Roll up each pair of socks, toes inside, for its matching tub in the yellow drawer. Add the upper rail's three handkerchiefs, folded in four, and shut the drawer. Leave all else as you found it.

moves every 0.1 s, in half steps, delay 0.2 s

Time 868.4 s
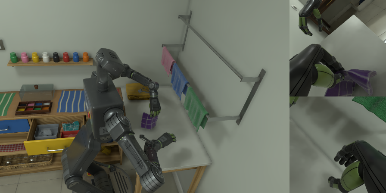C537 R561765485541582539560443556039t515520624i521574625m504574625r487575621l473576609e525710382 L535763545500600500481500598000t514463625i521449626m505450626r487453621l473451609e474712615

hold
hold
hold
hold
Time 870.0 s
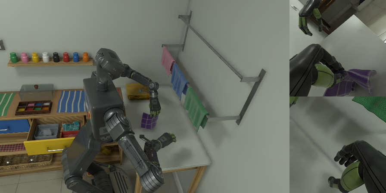C537 R561765485541582539560443556039t515520624i521574625m504574625r487575621l473576609e525710382 L535763545500600500481500598000t514463625i521449626m505450626r487453621l473451609e474712615

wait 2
L497498503498496499500
L497496507498490499500
L495496511497482501500
L494496515497476501500
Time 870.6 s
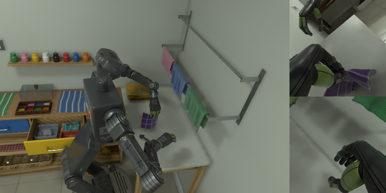C537 R561765485541582539560443556039t515520624i521574625m504574625r487575621l473576609e525710382 L535763545500600499480501598000t514463625i521449626m505450626r487453621l473451609e474712615

L494496515498474499500
L494496515496474498500
L494496515496474498500
L496496516498474499500
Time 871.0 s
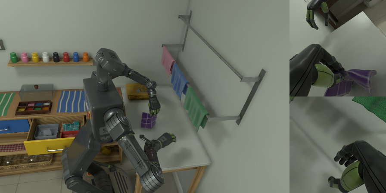C537 R561765486541582539560443556039t515520624i521574625m504574625r487575621l473576609e525710382 L534762548500600498465502594000t514463625i521449626m505450626r487453621l473451609e469712617

L494496515498474499500
L494496515496474498500e474492511
L494496515497474497500e474490511
L494496515499474497500
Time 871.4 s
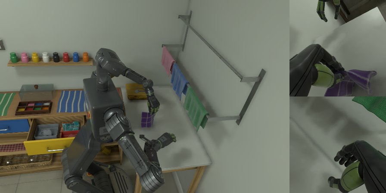C537 R561765486541582539560443556039t515520624i521574625m504574625r487575621l473576609e525710382 L534762551502600496447504585000t514463625i521449626m505450626r487453621l473451609e463711620

L494498515499474497500
L494498515497474497500
L493496517497474497500
L493496517499474497500
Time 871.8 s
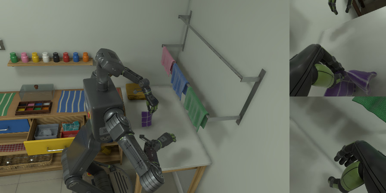C537 R561765486541582539560443556039t515520624i521574625m504574625r487575621l473576609e525710382 L533761554505600495431507572000t514463625i521449626m505450626r487453621l473451609e457710622

L493498517499474497500
L494498515497474497500
L494496515497474497500
L494498515500476496500
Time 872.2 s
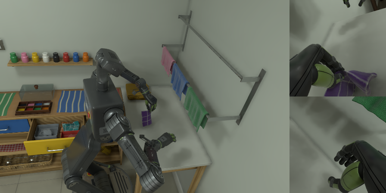C537 R561765486541582539560443556039t515520624i521574625m504574625r487575621l473576609e525710382 L532761558508600494418510557000t514462625i521449626m505450626r487453621l473451609e451710623

L493498517500474496500
L493498517498474495500
L493498517498474495500
L493500517498474495500
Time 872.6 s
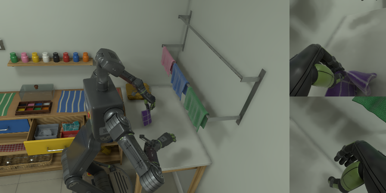C537 R561765486541582539560443556039t515520624i521574625m504574625r487575621l473576609e525710382 L531761561512599495409513540000t514462625i521449626m505450626r487453621l473451609e446711624

L494500515498476495500
L494500515500476496500
L493498512500474494500
L493498512500474494500
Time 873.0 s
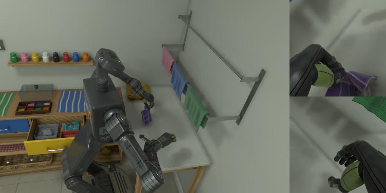C537 R561765486541582539560443556039t515520624i521574625m504574625r487575621l473576609e525710382 L531761565517598496404518521000t514462625i521449626m505450626r487453621l473451609e442713623

L493500512500474494500e496508498
L495500513502474494500
L495500513503476493500
L495500513501476492500
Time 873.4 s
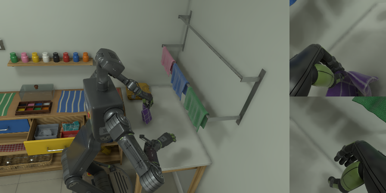C537 R561765486541582539560443556039t515520624i521574625m504574625r487575621l473576609e525710382 L530761568522598500402522502000t514462625i521449626m505450626r487453621l473451609e440715623

L493500512500474494500
L494500510502474494500
L494500510503476493500
L494500510503476493500
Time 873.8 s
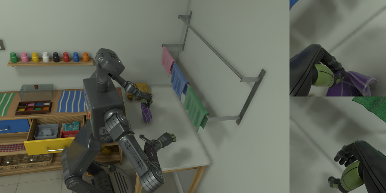C537 R561765486541582539560443556039t515520624i521574625m504574625r487575621l473576609e525710382 L529761571527596505405527484000t514462625i521449626m505450626r487453621l473451609e441719622

L495500511503474493500
L495502513503474493500
L495502513503476493500
L494502510503476493500
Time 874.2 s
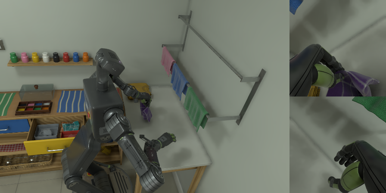C537 R561765486541582539560443556039t515520624i521574625m504574625r487575621l473576609e525710382 L529761574530594512412533467000t514462625i521449626m505450626r487453621l473451609e443724620

L494500508504476495500e524520488
L494500508504480495500
L497500507502484494500
L496502505502488496500
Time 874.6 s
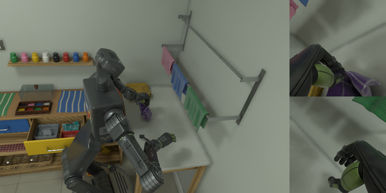C537 R561765486541582539560443556039t515520624i521574625m504574625r487575621l473576609e525710382 L528762577532593520421538452000t514462625i521449626m505450626r487453621l473451609e446729617

hold
hold
hold
hold
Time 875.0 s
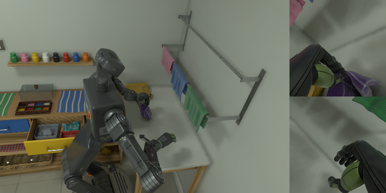C537 R561765486541582539560443556039t515520624i521574625m504574625r487575621l473576609e525710382 L527762578533591524427541446000t514462625i521449626m505450626r487453621l473451609e448731616

B498499505
B494499515
B490498527
B487496537
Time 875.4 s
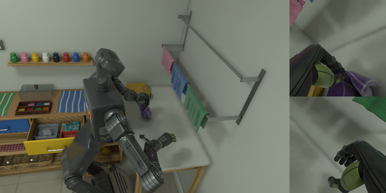C537 R561765486541582539560443557039t515520624i521574625m504574625r487575621l473576609e526710382 L527762579533591524427541445000t514462625i521449626m505450626r487453621l473451609e447731615

B483495546
B480494554
B477493562
B475492568
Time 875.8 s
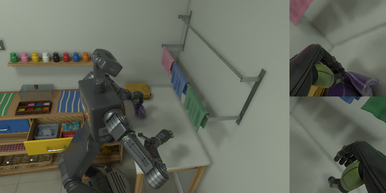C537 R556765494537582543553443563039t515520624i521574625m504574625r487575621l473576609e532710387 L513762583530591528433541438000t514462625i521449626m505450626r487453621l473451609e430731611

B474492573
B473492577
B472491579
B471491579
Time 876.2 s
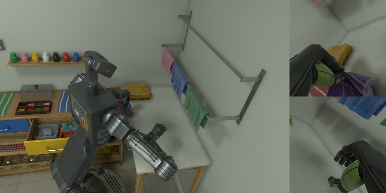C537 R545765508527582550540443572039t515520624i521574625m504574625r487575621l473576609e544710399 L485762586524591533447541426000t514462625i521449626m505450626r487453621l473451609e398731597

B472491578
B473491575
B474492571
B476493566
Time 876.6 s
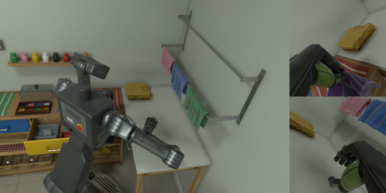C537 R529765522515582555521443579039t515520624i521574625m504574625r487575621l473576609e554710415 L452762583515591538466541415000t514462625i521449626m505450626r487453621l473451609e365731573

B479494559
B482494551
B485495542
B488497532
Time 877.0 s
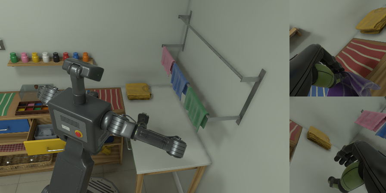C537 R513765529503582557505443582039t515520624i521574625m504574625r487575621l473576609e559710430 L425762574507591540484541410000t514462625i521449626m505450626r487453621l473451609e342731546

B492498521
B496499511
hold
hold
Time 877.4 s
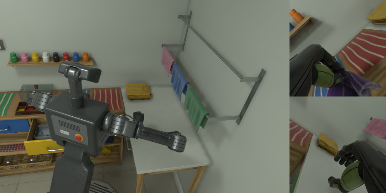C537 R505765532497582557496443582039t515520624i521574625m504574625r487575621l473576609e560710438 L413762567503591541493541409000t514462625i521449626m505450626r487453621l473451609e333731532

hold
hold
hold
hold
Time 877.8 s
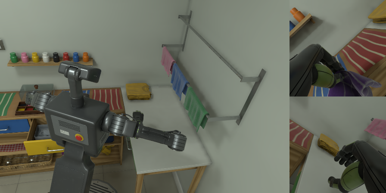C537 R505765533497582557496443582039t515520624i521574625m504574625r487575621l473576609e561710438 L412762567503591541494541409000t514462625i521449626m505450626r487453621l473451609e333731531

hold
hold
hold
hold
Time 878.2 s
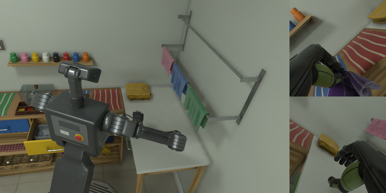C537 R505765532497582557496443582039t515520624i521574625m504574625r487575621l473576609e561710438 L412762567503591541494541409000t514462625i521449626m505450626r487453621l473451609e333731531

hold
hold
hold
hold
